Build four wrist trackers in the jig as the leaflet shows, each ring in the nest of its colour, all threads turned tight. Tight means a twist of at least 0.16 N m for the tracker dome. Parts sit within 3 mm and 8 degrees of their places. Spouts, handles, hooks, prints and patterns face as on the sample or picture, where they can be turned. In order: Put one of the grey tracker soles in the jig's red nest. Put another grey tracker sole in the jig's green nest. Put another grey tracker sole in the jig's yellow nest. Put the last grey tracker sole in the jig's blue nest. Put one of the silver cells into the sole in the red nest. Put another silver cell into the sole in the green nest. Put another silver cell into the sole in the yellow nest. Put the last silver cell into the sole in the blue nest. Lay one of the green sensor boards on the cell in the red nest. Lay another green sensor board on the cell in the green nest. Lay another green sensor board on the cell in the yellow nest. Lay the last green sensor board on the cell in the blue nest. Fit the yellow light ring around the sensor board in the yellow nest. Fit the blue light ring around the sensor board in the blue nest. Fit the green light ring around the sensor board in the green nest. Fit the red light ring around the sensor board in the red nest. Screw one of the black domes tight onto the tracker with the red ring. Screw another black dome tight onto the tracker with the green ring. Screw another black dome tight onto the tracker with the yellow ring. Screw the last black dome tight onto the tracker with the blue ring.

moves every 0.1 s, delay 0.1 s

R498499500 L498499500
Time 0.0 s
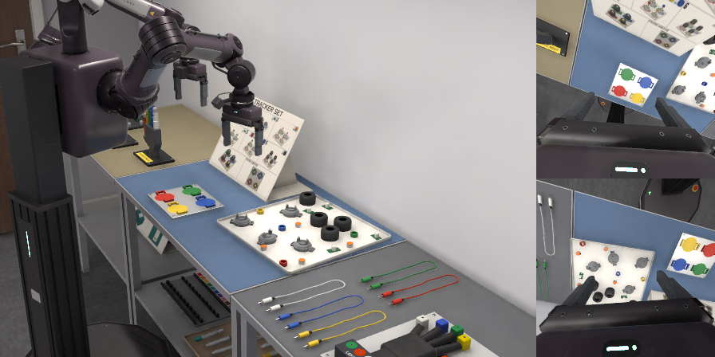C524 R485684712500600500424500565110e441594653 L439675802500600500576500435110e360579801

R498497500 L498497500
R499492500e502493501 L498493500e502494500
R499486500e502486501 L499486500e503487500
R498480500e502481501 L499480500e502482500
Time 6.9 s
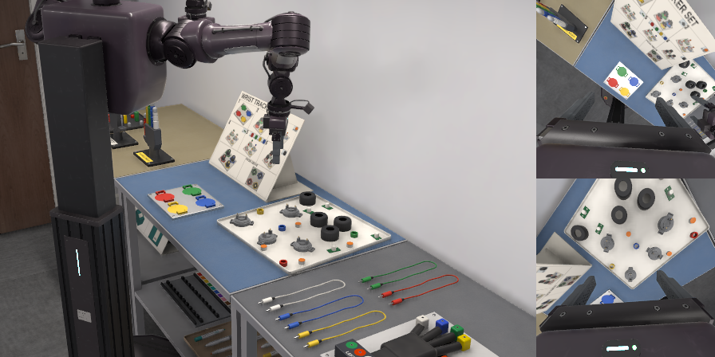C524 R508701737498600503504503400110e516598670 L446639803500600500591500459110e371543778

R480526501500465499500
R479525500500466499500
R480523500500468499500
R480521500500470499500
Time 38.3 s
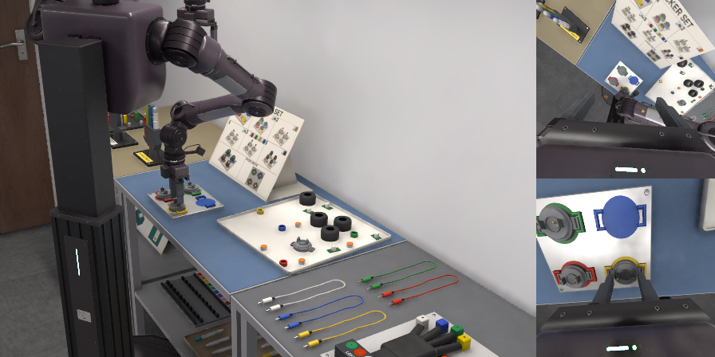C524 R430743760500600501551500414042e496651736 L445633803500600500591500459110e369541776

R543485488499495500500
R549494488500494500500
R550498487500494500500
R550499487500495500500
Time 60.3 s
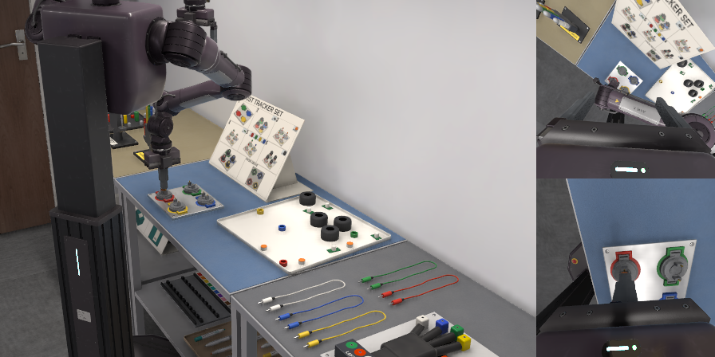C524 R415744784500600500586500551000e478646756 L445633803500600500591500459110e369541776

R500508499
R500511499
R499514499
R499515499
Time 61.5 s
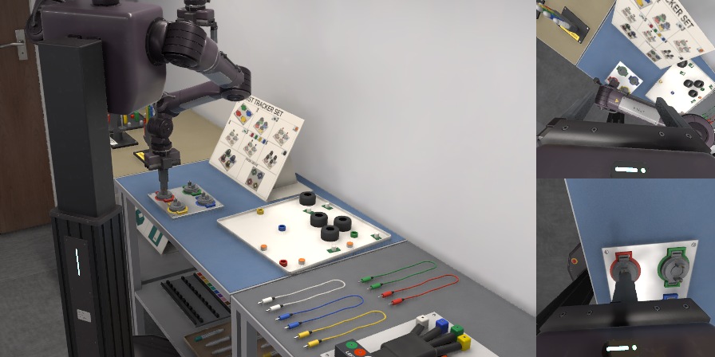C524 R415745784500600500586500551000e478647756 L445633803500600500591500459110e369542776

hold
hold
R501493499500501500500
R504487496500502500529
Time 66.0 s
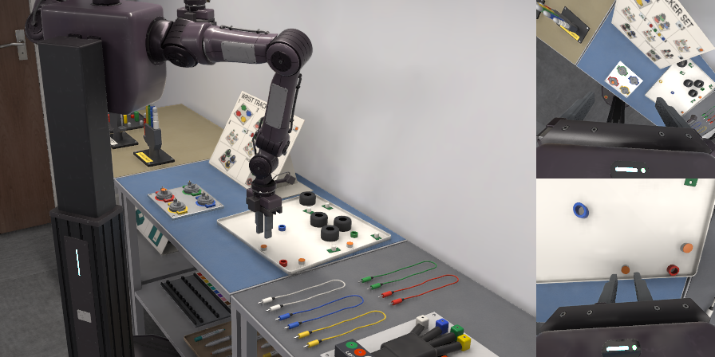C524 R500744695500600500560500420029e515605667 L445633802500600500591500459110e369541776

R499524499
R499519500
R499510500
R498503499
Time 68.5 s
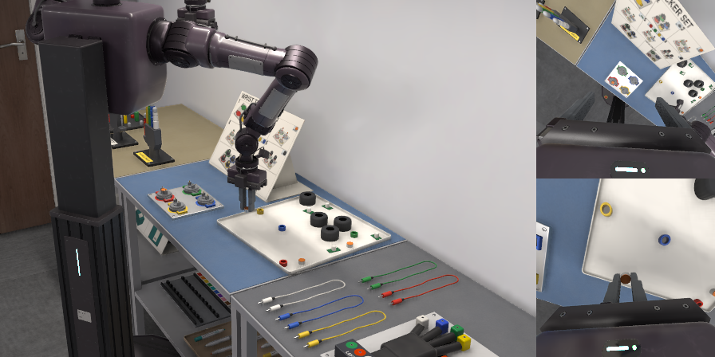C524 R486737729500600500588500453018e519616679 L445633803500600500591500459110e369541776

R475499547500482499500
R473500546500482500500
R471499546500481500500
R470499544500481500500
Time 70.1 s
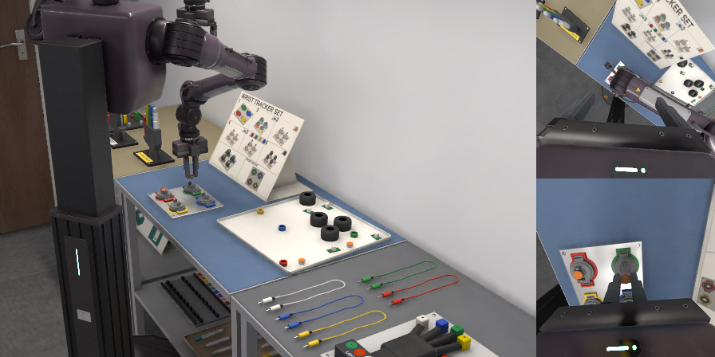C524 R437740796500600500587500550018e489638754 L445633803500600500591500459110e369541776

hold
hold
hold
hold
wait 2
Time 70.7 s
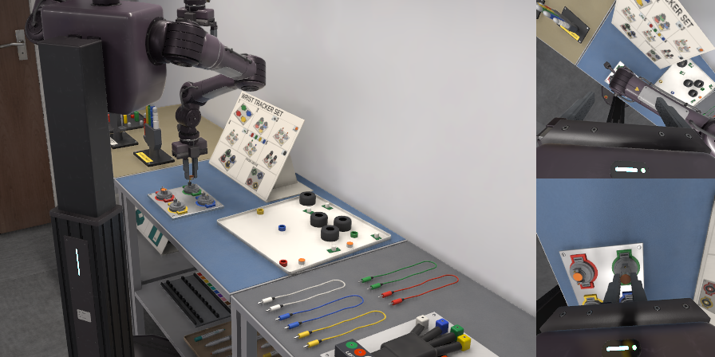C524 R437740796500600500587500550018e488639754 L445633803500600500591500459110e369541776

R500506499
R500511499
R499513499
R499512500
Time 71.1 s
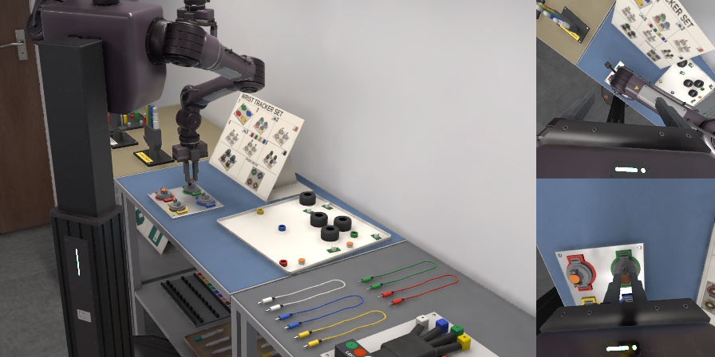C524 R437744797500600500587500550018e487640754 L445633803500600500591500459110e369541776

R499509499
R499506499
hold
hold
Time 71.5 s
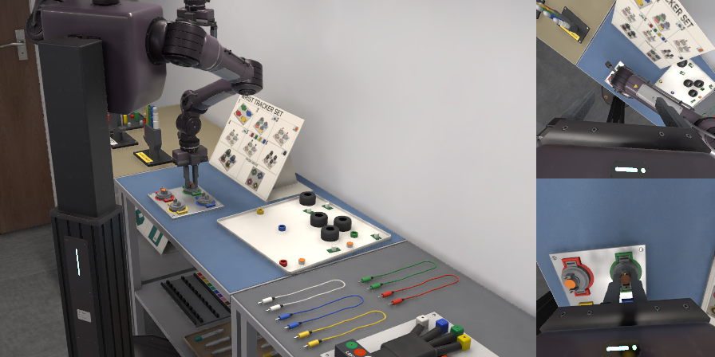C524 R437747796500600500587500550018e486642754 L445633802500600500591500459110e369541776

R500501499500499500500
hold
hold
R500501499500500500510
R500501499500500500509
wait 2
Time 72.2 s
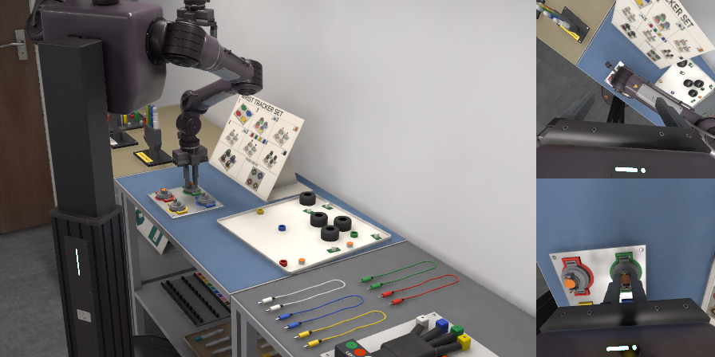C524 R437747796500600500586500551018e486642754 L445633803500600500591500459110e369541776

hold
R499499500
hold
hold
hold
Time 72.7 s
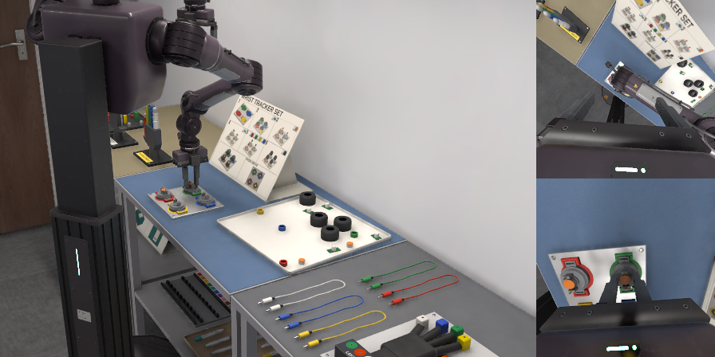C524 R437748797500600500586500551027e486642754 L445633803500600500591500459110e369541776

R500494499
R500489499
R499490500
hold
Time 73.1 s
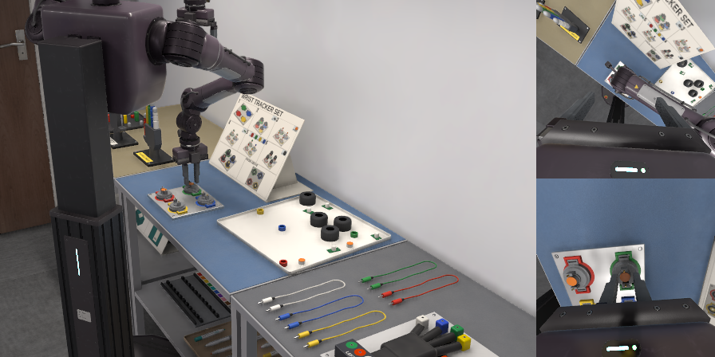C524 R437744797500600500586500551027e487640754 L445633803500600500591500459110e369541776

hold
R499499499500500500473
hold
hold
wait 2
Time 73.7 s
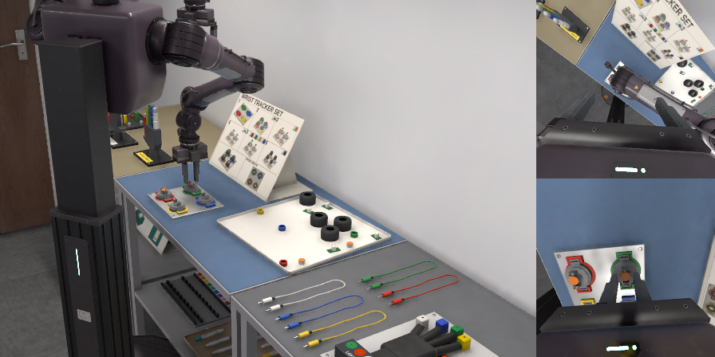C524 R437744797500600500586500551027e487640754 L445633803500600500591500459110e369541776

hold
hold
hold
R499500499
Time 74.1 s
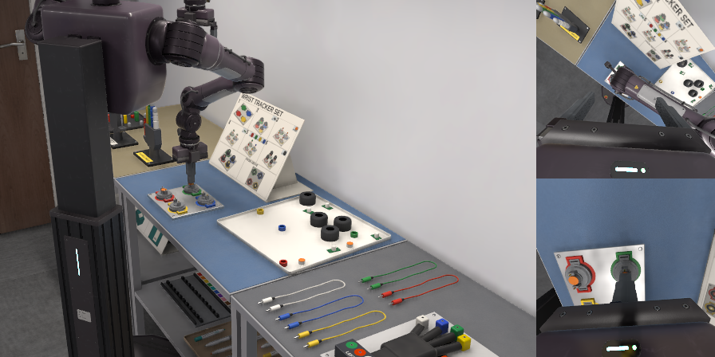C524 R437744797500600500586500551000e487640754 L445633803500600500591500459110e369541776

R500503499
R500506499
R499508499
R499510499
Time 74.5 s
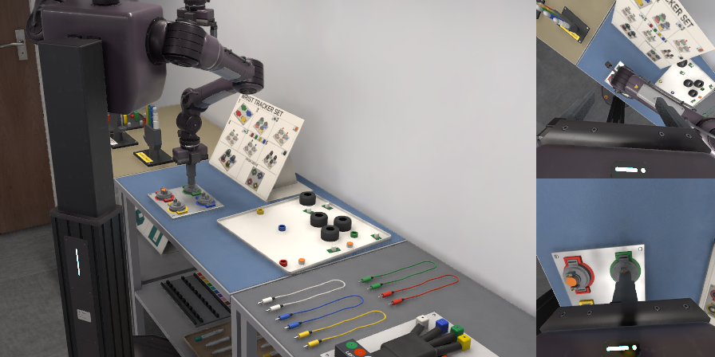C524 R437745797500600500586500551000e487641754 L445632802500600500591500459110e369541776

R499513499
R499515499
R499516499
hold
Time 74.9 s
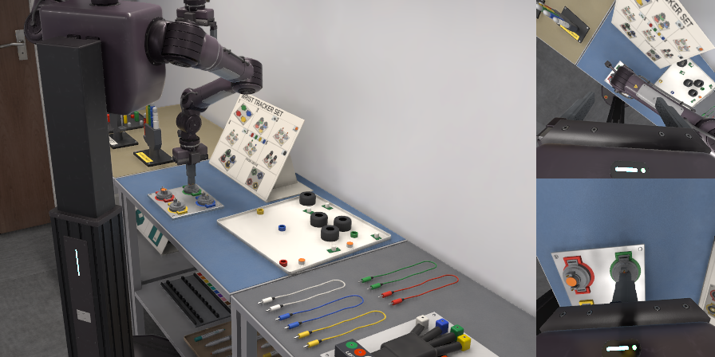C524 R437745797500600500586500551000e486641754 L445632802500600500591500459110e370541776

R499511499
R499506499
R499501499
R499496499
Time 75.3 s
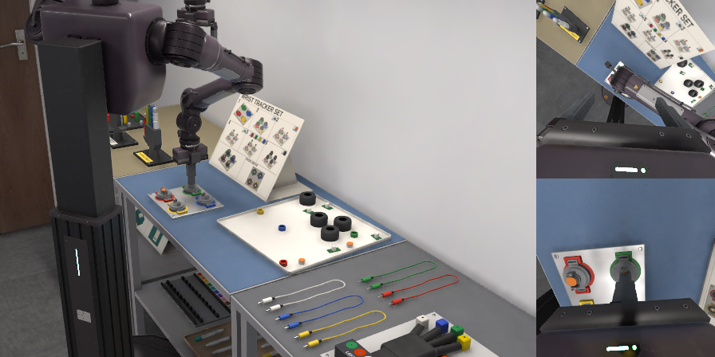C524 R437745797500600500586500551000e486641754 L445633803500600500591500459110e370542776

R499494499
hold
hold
hold
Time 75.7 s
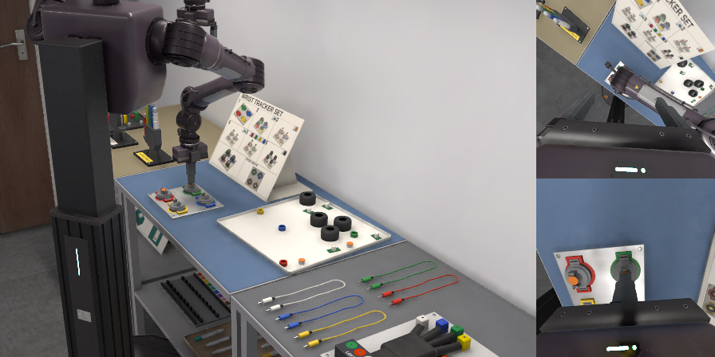C524 R437744797500600500586500551000e487640754 L445632803500600500591500459110e369541776

R500493499500501500500
R504486496500503500529
R517483486500511500500
R530485474500519500500
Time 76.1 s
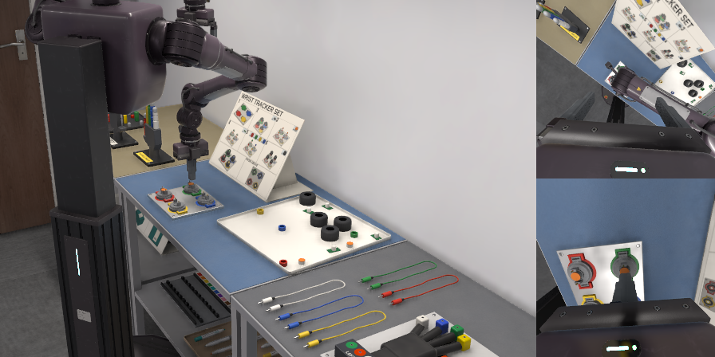C524 R438740795500600500588500547000e489639754 L445633803500600500591500459110e369541776

R539490467500524500500
R542496465500526500500
R543500464500526500500
R542500464500526500500
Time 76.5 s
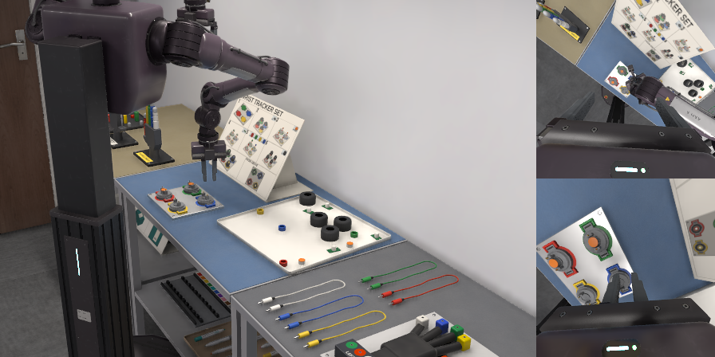C524 R456737781500600500599500512027e505637739 L445633802500600500591500459110e369541776

R542499464499527499500
R541500464499527499500
R539500463500527500500
R538500461500527500500e514483453
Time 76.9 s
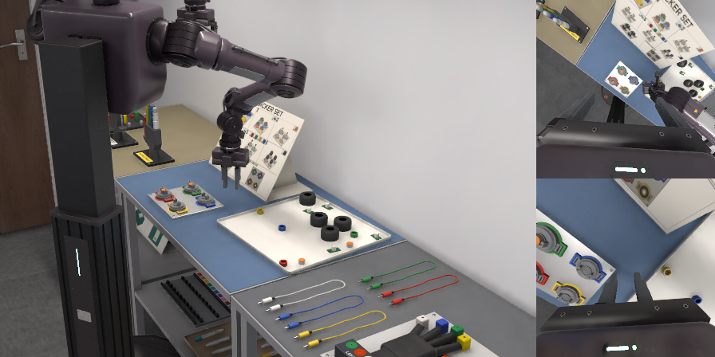C524 R475737766500600500596500471029e516633718 L445633803500600500591500459110e369541776

R537499459500527500500e510480455
R536499458500527500500
R534500457500527500500
R531500455500527500500
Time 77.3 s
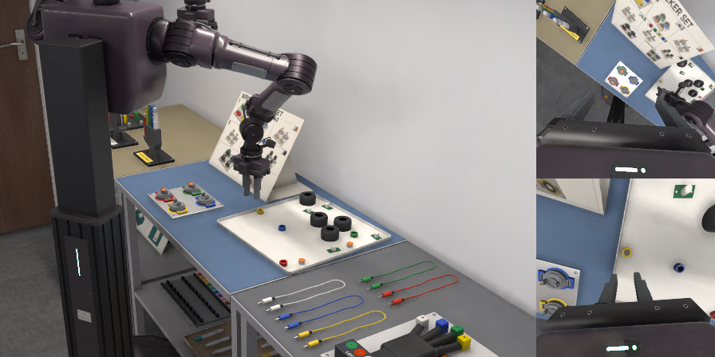C524 R492737747500600500576500435029e521625696 L445633802500600500591500459110e369541776

R530499454500527500500
R528499453500527500500
R526500451500527499500
R524500450500527499500
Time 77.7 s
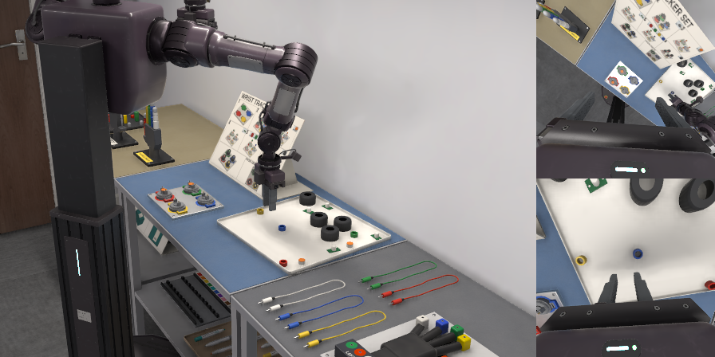C524 R507737724500600500538500408029e518612675 L445633802500600500591500459110e369541776

R522499449500527500500
R520499448500527500500
R519499448500527500500
R519499448500527500500e490484483
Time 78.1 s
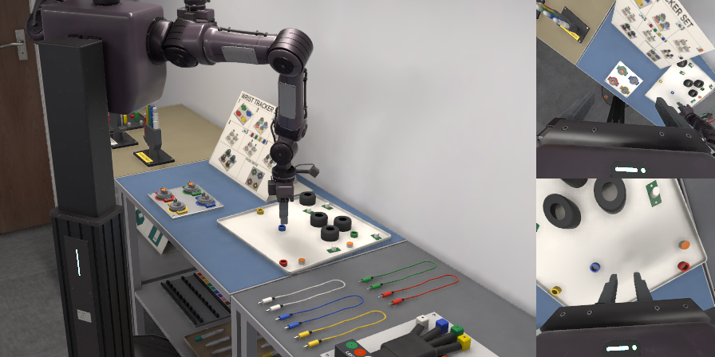C524 R516737702500600500497500400029e514601665 L445633802500600500591500459110e369541776

R519500449500526500500
R519501451500525500500
R516503455499522500500
R513505465500518500500
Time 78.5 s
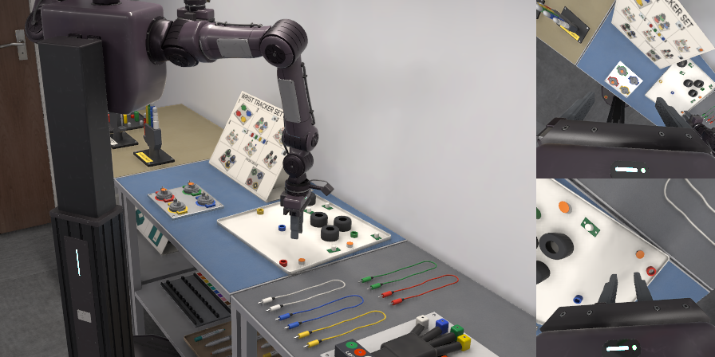C524 R525738681500600500461500408029e511596660 L445633802500600500591500459110e369541776

R507507478500511500500
R502508489500505500500
R500505497
R499501499
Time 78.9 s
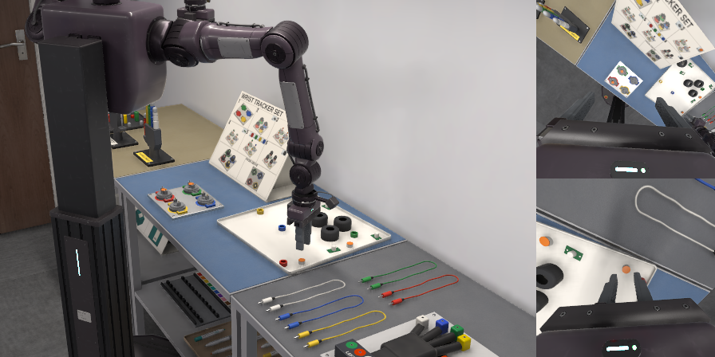C524 R527741674499600500451500413029e512598661 L445633803500600500591500459110e369541776

hold
hold
hold
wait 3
R499501500500498499500
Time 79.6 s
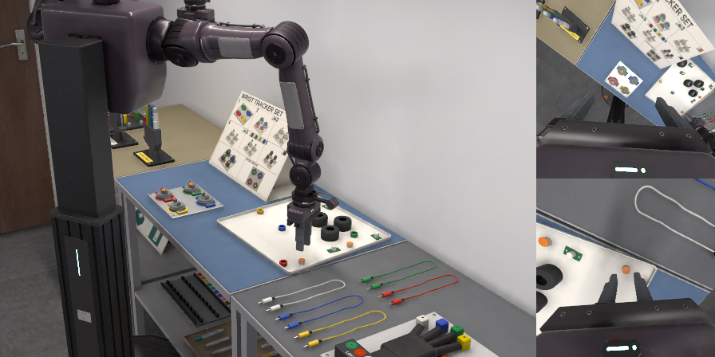C524 R527741674500600500451500413029e512598661 L445633803500600500591500459110e369541776

R498505500500495499500
R497513500500493500500
R497520500500493500500
R498521499
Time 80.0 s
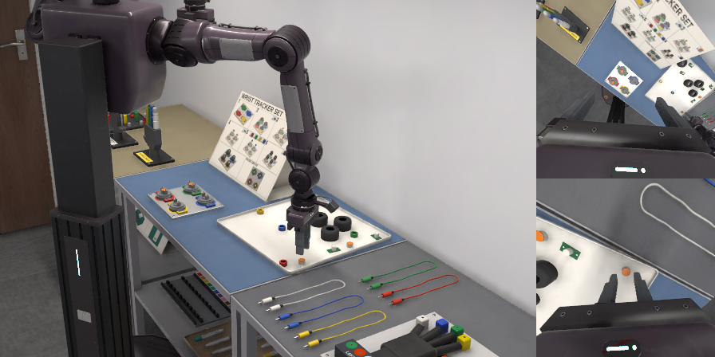C524 R527745675500600500458500409029e513600663 L445633802500600500591500459110e369541776

R499517499
R499511500
R498506499
hold
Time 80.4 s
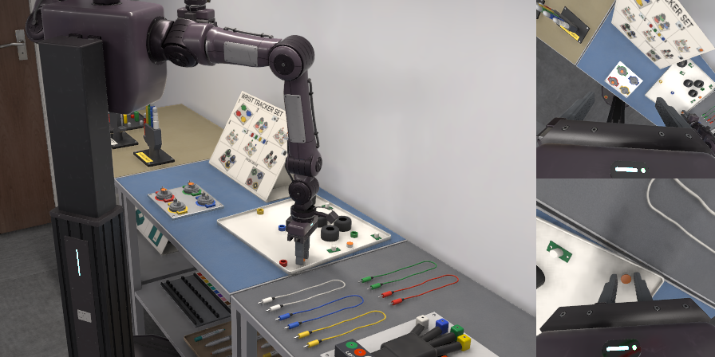C524 R527752675500600500460500409029e516607668 L445633803500600500591500459110e369541776

hold
R500499500500499500471
hold
hold
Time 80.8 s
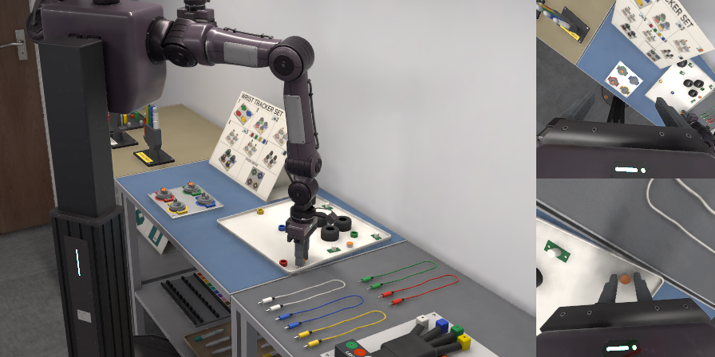C524 R527753674500600500460500408029e516608668 L445633802500600500591500459110e369541776

hold
hold
hold
hold
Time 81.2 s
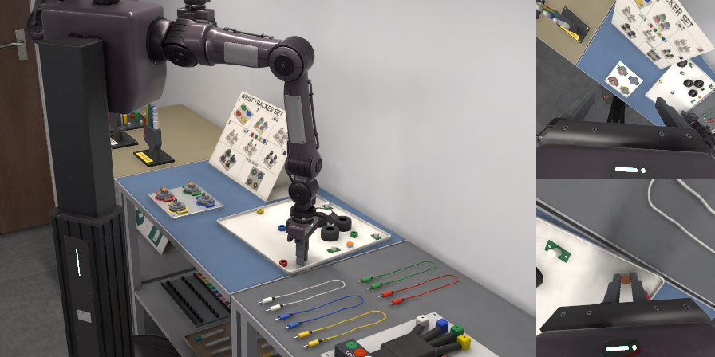C524 R527753674500600500460500408018e516608668 L445633802500600500591500459110e369541776

hold
R499488500
R498475501500499499500
R492467510500494499500
R485465522500487500500
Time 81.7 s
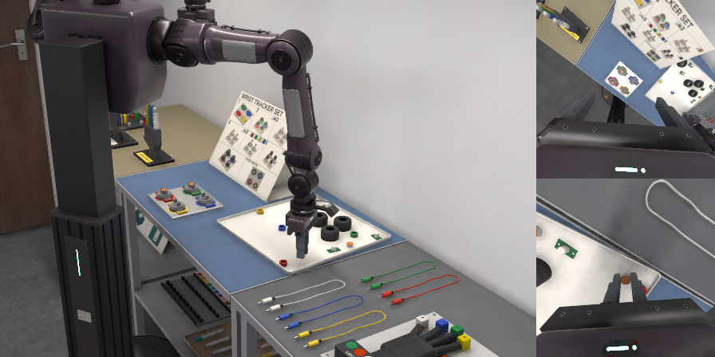C524 R526746675501600499462500408018e514603665 L445633803500600500591500459110e369541776

R478475534500479501500e492488489
R473487542500474501500
R472496546500472500500
R471499546500471500500
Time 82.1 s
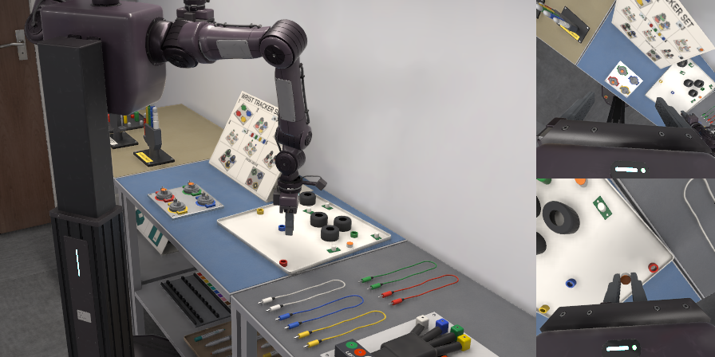C524 R517737691500600500494500400018e511597660 L445633802500600500591500459110e369541776

R470500545500471500500
R469499544501471500500
R467499544501471500500
R466499542500471500500
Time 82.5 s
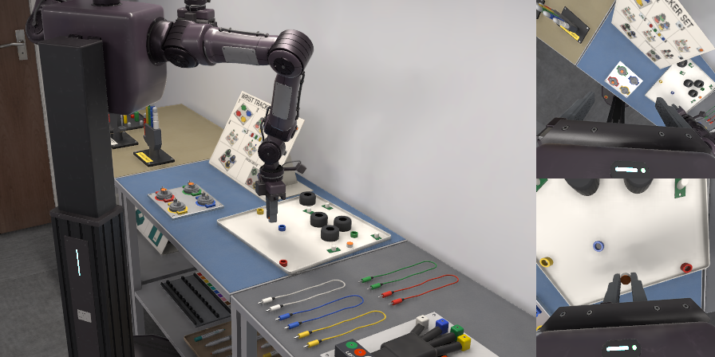C524 R502737713500600500543500410018e516607669 L445633803500600500591500459110e369541776

R464500540500470500500
R462500539500470500500
R459499537500471500500e506529537
R457499534500471500500e504528541
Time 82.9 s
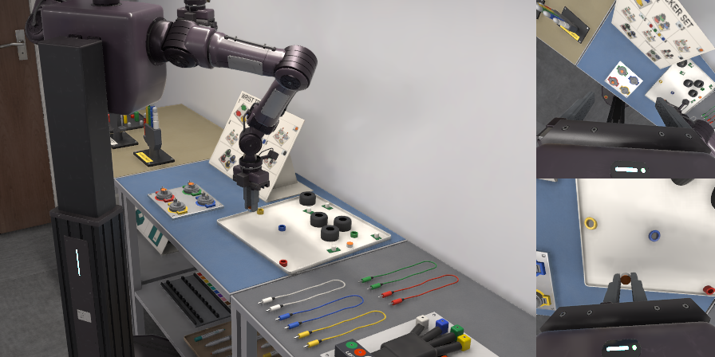C524 R488737729500600500575500434018e519616679 L445633803500600500591500459110e369541776

R456499531500470500500e501527544
R454499528500470500500
R452499526500471500500
R451500524500471500500
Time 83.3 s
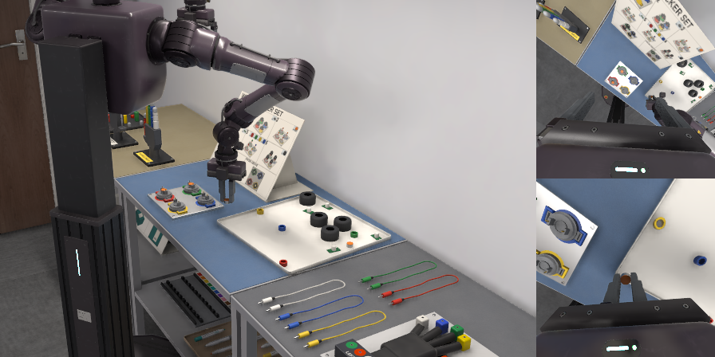C524 R468737742500600500596500474018e520628698 L445633803500600500591500459110e369541776

R451500523501471500500
R450499522501472500500
R450499521500472500500e472519554
R451500521500473500500
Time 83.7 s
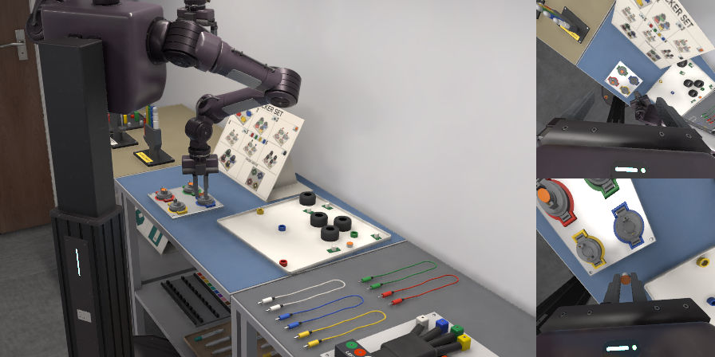C524 R447737753500600501599500517018e512640719 L445633803500600500591500459110e369541776

R458502519500476500500
R466505514500481500500
R479507508500488500500
R490507503500494500500
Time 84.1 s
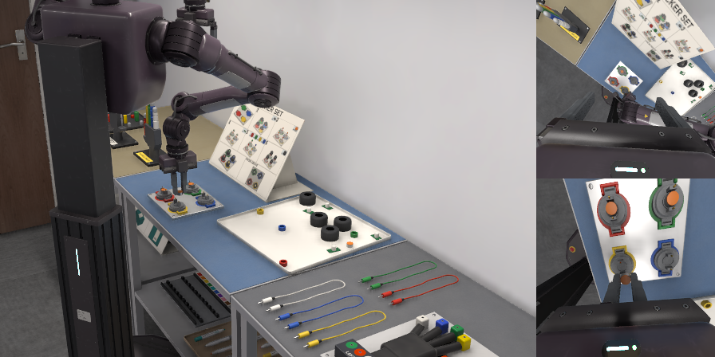C524 R430739760500600500587500549018e499646738 L445633803500600500591500459110e369541776

R496504500
hold
hold
hold
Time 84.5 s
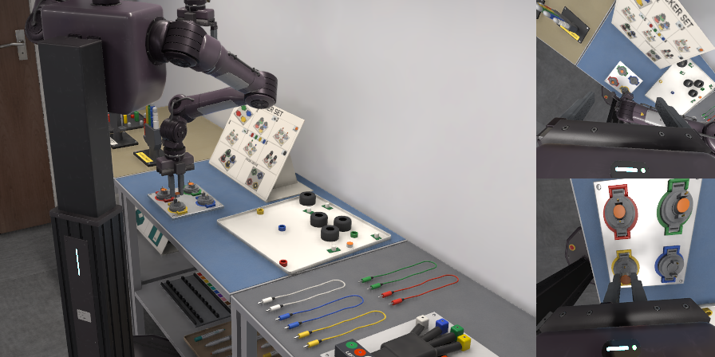C524 R429740761500600500586500551018e497647740 L445633802500600500591500459110e369541776

hold
hold
R499500500
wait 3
R498505499
R498511500
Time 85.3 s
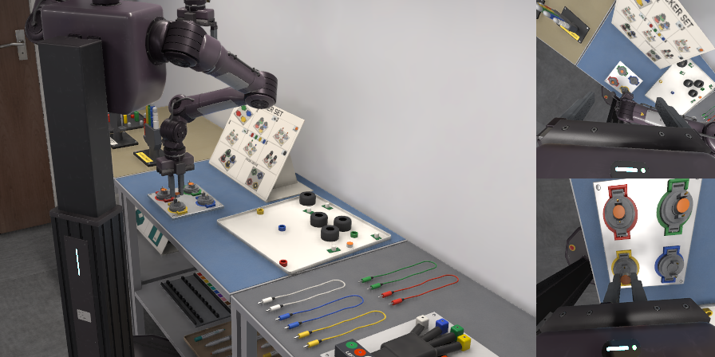C524 R429741761500600500586500551018e496648740 L445633803500600500591500459110e369541776

R499513500
R499512500
R499509500
R499506499
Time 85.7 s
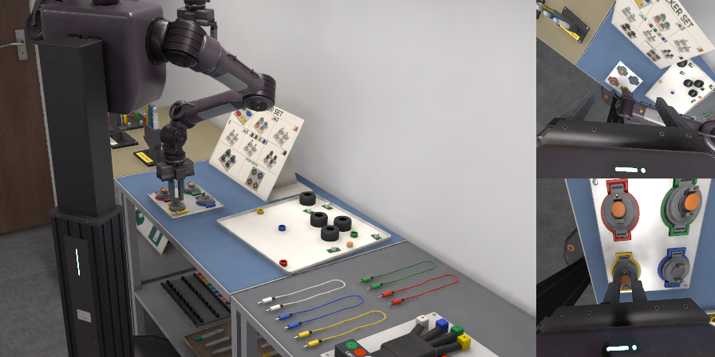C524 R429746761500600500586500551018e495649739 L445633803500600500591500459110e369541776

hold
hold
hold
R499502499500500500510
R499502499500500500509
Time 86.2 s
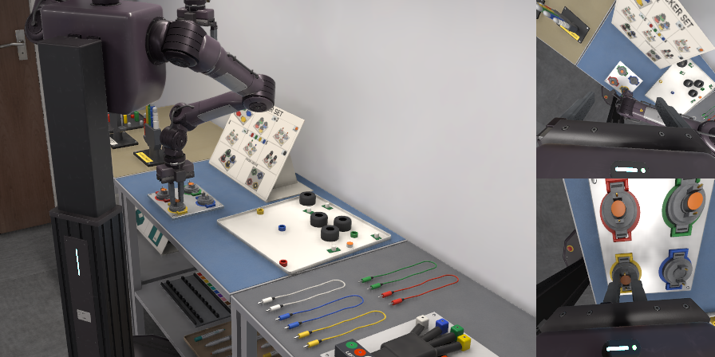C524 R429747761500600501586500551018e495649739 L445633803500600500591500459110e369541776

hold
hold
hold
hold
hold
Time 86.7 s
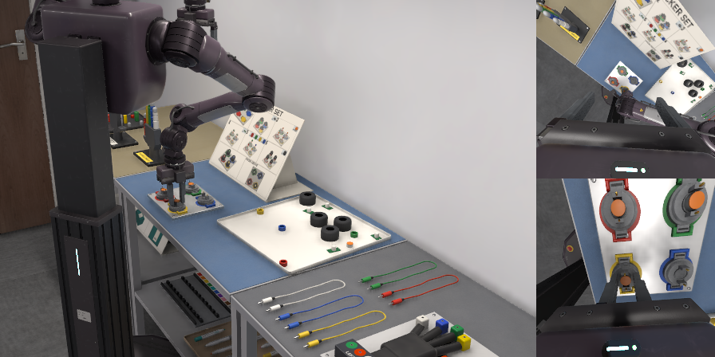C524 R429748761500600500586500551027e495650739 L445633803500600500591500459110e369541776

hold
R500493499
R500488499
R500491500
R499496499
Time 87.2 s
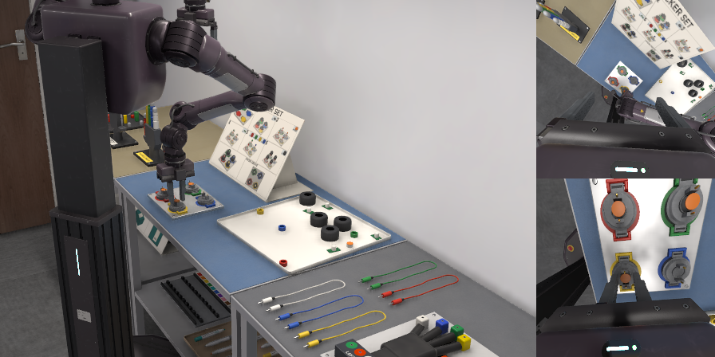C524 R429745761500600501586500551027e496649739 L445633803500600500591500459110e369541776

hold
R499499500
R499499500500500499473
hold
